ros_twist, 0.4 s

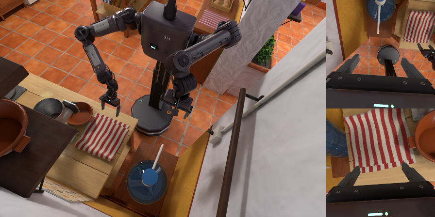R 502 -180 138, 46 6 -89, -9 -99 -11, 110. L 540 224 553, 0 0 -100, 0 -100 0, 110. Camera 923 222 1211, -49 -6 -87, -37 92 15

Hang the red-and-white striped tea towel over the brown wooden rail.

right_twist: {linear: {x: 0.015, y: 0.030, z: -0.008}, angular: {x: -0.24, y: -0.11, z: 0.15}}
right_gripper: {position: 0.110}
left_twist: {linear: {x: 0.000, y: 0.001, z: 0.000}, angular: {x: 0.00, y: 0.00, z: 0.00}}
left_gripper: {position: 0.110}
